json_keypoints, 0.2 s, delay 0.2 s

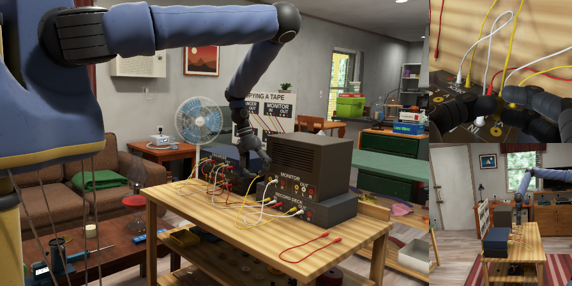R 743 -367 948, 0 -40 -92, 4 92 -40, 3, tips 0 -14 159, 15 10 160, -15 11 160. Base. Camera -413 -1041 1319, 77 61 -18, 62 -78 3
{"arm": {"points": [742.7, -318.9, 1058.3, 742.7, -376.9, 952.7, 743.7, -356.3, 943.8], "thumb": [0.0, -14.4, 158.9], "index": [15.2, 10.4, 160.2], "middle": [-15.2, 10.8, 160.3]}, "base": [0.0, 0.0, 0.000]}

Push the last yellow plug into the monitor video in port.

{"arm": {"points": [775.2, -325.4, 1028.3, 767.1, -385.3, 924.1, 769.6, -367.4, 915.6], "thumb": [0.0, -6.6, 154.6], "index": [15.2, 4.4, 157.0], "middle": [-15.2, 3.9, 157.0]}, "base": [-0.1, 0.0, 0.000]}
